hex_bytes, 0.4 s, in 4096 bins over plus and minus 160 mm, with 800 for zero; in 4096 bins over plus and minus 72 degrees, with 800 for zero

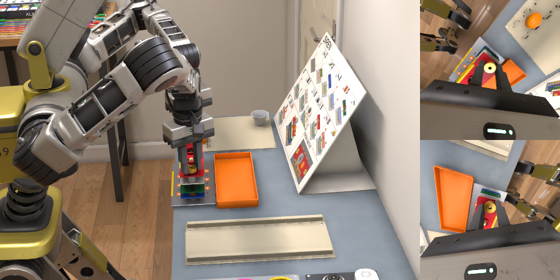R -82 812 1401, 0 100 0, -86 0 -51, 25. L -87 812 1571, 0 100 0, 86 0 51, 25. Base. Camera 912, -2 47 88, 100 5 0

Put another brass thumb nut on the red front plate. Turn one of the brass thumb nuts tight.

800800800801800619AE88007F680280080161EA2A800800800
